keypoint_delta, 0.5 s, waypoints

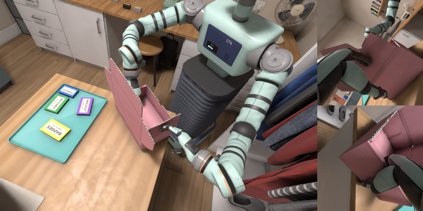R -38 584 446, -24 97 1, 48 13 -87, 4, tips 13 32 103, 18 47 103, 5 49 103. L 106 497 223, -53 78 34, 44 60 -67, 68, tips 12 1 105, 18 -79 106, 4 -81 105. Base. Camera 1439, 11 80 59, 99 -14 0

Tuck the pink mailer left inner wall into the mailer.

R502509496499498504494498512t504528485i499483493m500494497 L459523542510504499514504513t500500500i500498500m499500500 B500500500
